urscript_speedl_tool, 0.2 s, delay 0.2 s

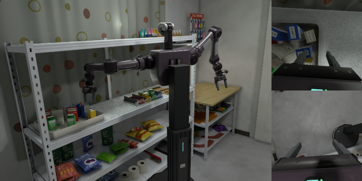R 801 506 1863, 19 95 -23, -85 4 -53, 110. L -415 489 1628, -16 97 17, 74 0 68, 67. Base. Camera 633, -1 26 97, 100 5 0

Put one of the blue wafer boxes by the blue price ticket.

speedl(in_tool([0.000, 0.000, 0.000, 0.00, 0.00, 0.00]), a=5) # right
rq_move(0) # right
speedl(in_tool([-0.006, -0.090, 0.006, 0.05, 0.02, -0.41]), a=5) # left
rq_move(100) # left
set_base([0.000, 0.000, 0.00])
